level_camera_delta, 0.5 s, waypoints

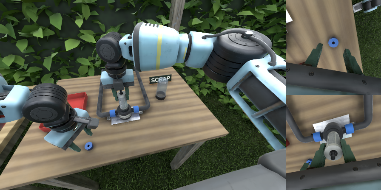R -90 320 317, 0 100 0, 98 0 18, 35. L -220 389 161, 0 100 -1, -32 -1 -95, 52. Base. Camera 452, 0 69 72, 100 0 0

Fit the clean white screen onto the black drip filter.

R500503500500500500521 L500509501500500500500 B500500500
